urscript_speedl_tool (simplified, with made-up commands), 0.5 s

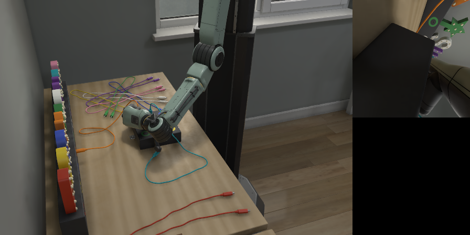R -162 772 1255, 10 26 96, -99 -5 11, 0, tips 18 43 128, 24 67 131, 8 55 76, -14 52 67. Base. Camera 840, 0 53 85, 100 1 0

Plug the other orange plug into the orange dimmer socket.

speedl(in_tool([-0.007, 0.000, -0.007, 0.00, 0.00, 0.00]), a=5)
rq_move(252)
set_thumb([-0.009, -0.030, 0.012])
set_index([-0.008, 0.032, 0.016])
set_middle([0.000, 0.000, 0.000])
set_ring([0.000, 0.000, 0.000])
set_base([0.000, 0.000, 0.000])
